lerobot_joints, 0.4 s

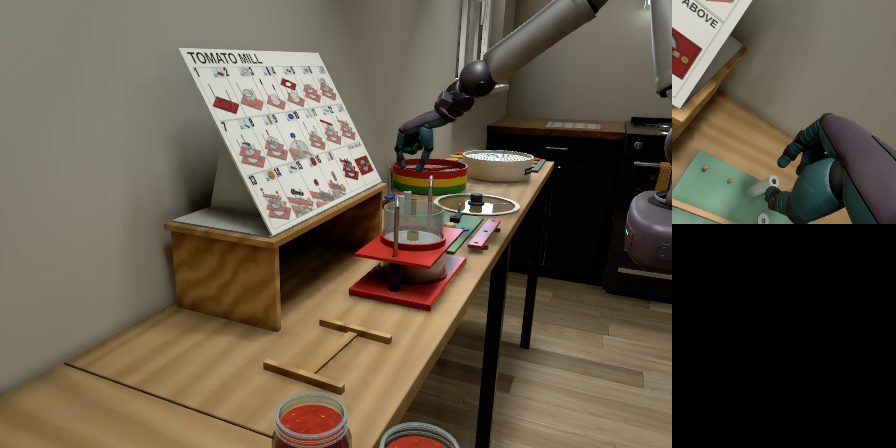R joints 29 25 26 106 -53 11 43, 605 -58 172, 12 -4 -99, 99 -7 12, 12, tips 15 27 124, 16 66 126, 6 43 74, -10 40 66, -22 38 59. Torso joints 707. Base. Camera 195 1102 395, 44 -85 -29, -89 -46 0
{"j1.pos": 29.4, "j2.pos": 25.1, "j3.pos": 26.3, "j4.pos": 105.9, "j5.pos": -53.2, "j6.pos": 10.6, "j7.pos": 43.1, "grip.pos": 13, "thumb_x.pos": 15.3, "thumb_y.pos": 27.3, "thumb_z.pos": 124.3, "index_x.pos": 15.5, "index_y.pos": 65.7, "index_z.pos": 125.6, "middle_x.pos": 6.0, "middle_y.pos": 43.4, "middle_z.pos": 73.6, "ring_x.pos": -10.1, "ring_y.pos": 40.3, "ring_z.pos": 65.7, "little_x.pos": -21.6, "little_y.pos": 38.5, "little_z.pos": 58.9, "t1.pos": 707.5, "forward.pos": 0.0, "left.pos": 0.0, "turn_left.pos": 0.0}

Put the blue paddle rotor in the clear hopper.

{"j1.pos": 45.5, "j2.pos": 40.9, "j3.pos": 40.8, "j4.pos": 87.0, "j5.pos": -44.9, "j6.pos": 22.5, "j7.pos": 20.0, "grip.pos": 13, "thumb_x.pos": 15.3, "thumb_y.pos": 26.8, "thumb_z.pos": 124.7, "index_x.pos": 15.5, "index_y.pos": 65.9, "index_z.pos": 125.8, "middle_x.pos": 6.0, "middle_y.pos": 43.4, "middle_z.pos": 74.8, "ring_x.pos": -10.1, "ring_y.pos": 40.3, "ring_z.pos": 65.7, "little_x.pos": -21.3, "little_y.pos": 38.5, "little_z.pos": 59.1, "t1.pos": 707.5, "forward.pos": -0.1, "left.pos": 0.1, "turn_left.pos": 0.0}
